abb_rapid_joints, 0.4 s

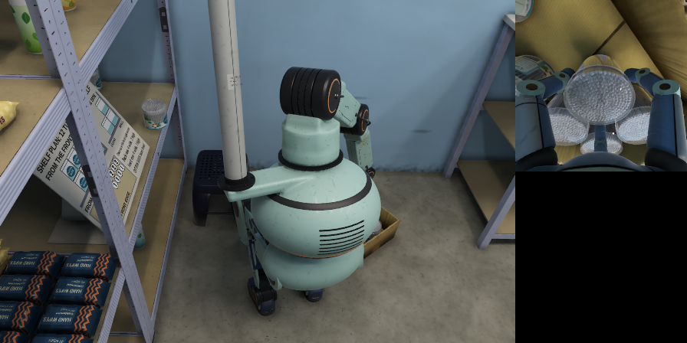R joints 46 113 39 32 19 69, 232 -382 66, 2 -3 -100, -81 -58 0, 80, tips 0 -50 147, 41 22 146, -41 22 146. Torso joints 22. Base. Camera -818 392 1393, 71 -23 -66, -29 -96 2
MoveAbsJ [45.7,113.2,38.9,31.8,18.6,69.5], vmax, fine, tool0;
g_MoveTo 79.9;
Set_thumb [0.0,-50.4,146.6];
Set_index [41.0,21.8,146.4];
Set_middle [-41.4,22.2,146.4];
Set_torso [21.5];
Set_base [0.0,0.0,0.0];

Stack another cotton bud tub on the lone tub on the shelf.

MoveAbsJ [46.6,101.3,58.1,48.6,13.2,51.2], vmax, fine, tool0;
g_MoveTo 64.9;
Set_thumb [0.0,-41.0,145.7];
Set_index [23.9,13.5,142.7];
Set_middle [-24.3,13.8,142.8];
Set_base [0.2,0.1,0.0];
